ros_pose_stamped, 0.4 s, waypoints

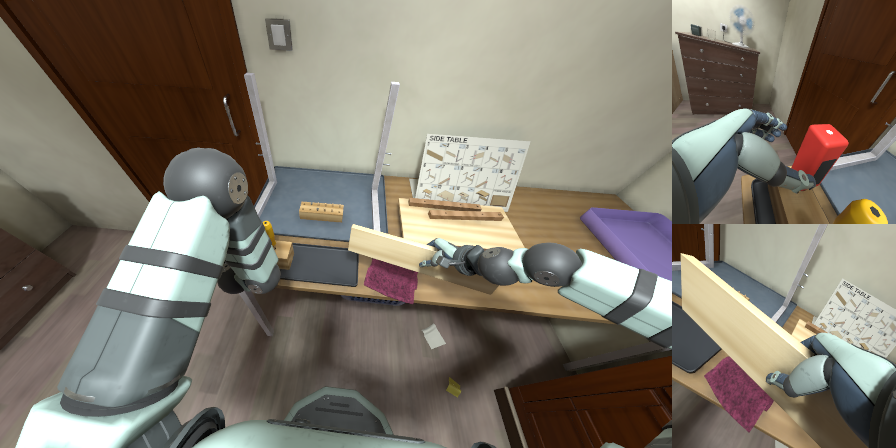R 485 -168 193, 2 40 -92, 100 -5 0, 8, tips 15 30 104, 18 53 106, 2 49 106, -11 47 101. L 506 371 202, 89 2 -45, 2 -100 0, 70, tips 12 2 104, 18 -81 105, 3 -81 105, -10 -81 102. Base. Head 6 48. Camera 133 49 704, 67 4 -74, 10 -99 3
right_pose: {position: {x: 0.4847, y: -0.1681, z: 0.1927}, orientation: {x: -0.711, y: -0.673, z: -0.149, w: 0.140}}
right_gripper: {position: 0.0085}
right_thumb: {thumb_x: 0.0152, thumb_y: 0.0299, thumb_z: 0.1043}
right_index: {index_x: 0.0176, index_y: 0.0526, index_z: 0.1061}
right_middle: {middle_x: 0.0017, middle_y: 0.0494, middle_z: 0.1063}
right_ring: {ring_x: -0.0105, ring_y: 0.0474, ring_z: 0.1014}
left_pose: {position: {x: 0.5065, y: 0.3709, z: 0.2015}, orientation: {x: -0.853, y: -0.008, z: -0.522, w: 0.004}}
left_gripper: {position: 0.0703}
left_thumb: {thumb_x: 0.0125, thumb_y: 0.0020, thumb_z: 0.1044}
left_index: {index_x: 0.0180, index_y: -0.0808, index_z: 0.1052}
left_middle: {middle_x: 0.0033, middle_y: -0.0811, middle_z: 0.1050}
left_ring: {ring_x: -0.0105, ring_y: -0.0813, ring_z: 0.1019}
base: {forward: 0.0000, left: 0.0000, turn_left: 0.000}
head: {pan: 0.097, tilt: 0.835}

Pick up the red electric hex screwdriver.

right_pose: {position: {x: 0.5347, y: -0.0414, z: 0.1901}, orientation: {x: -0.706, y: -0.679, z: -0.146, w: 0.141}}
right_gripper: {position: 0.0000}
right_thumb: {thumb_x: 0.0206, thumb_y: 0.0758, thumb_z: 0.0689}
right_index: {index_x: 0.0157, index_y: 0.0204, index_z: 0.0875}
right_middle: {middle_x: 0.0037, middle_y: 0.0362, middle_z: 0.1001}
right_ring: {ring_x: -0.0101, ring_y: 0.0441, ring_z: 0.1001}
left_pose: {position: {x: 0.5061, y: 0.3715, z: 0.2011}, orientation: {x: -0.853, y: -0.008, z: -0.522, w: 0.005}}
left_thumb: {thumb_x: 0.0124, thumb_y: 0.0022, thumb_z: 0.1040}
left_middle: {middle_x: 0.0032, middle_y: -0.0810, middle_z: 0.1050}
left_ring: {ring_x: -0.0105, ring_y: -0.0820, ring_z: 0.1019}
